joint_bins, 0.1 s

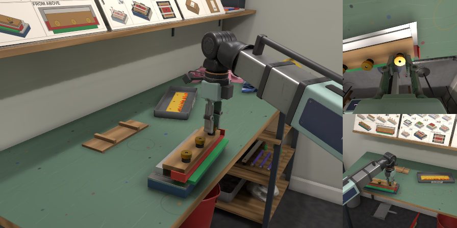R joints 26 103 74 74 0 -103 159, 581 -264 94, 1 0 -100, -9 -100 0, 27. Torso joints 495. Base. Camera 235 565 469, 47 -81 -36, -86 -51 3

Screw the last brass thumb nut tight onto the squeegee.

128 128 128 128 128 128 83 110 128 128 128 128
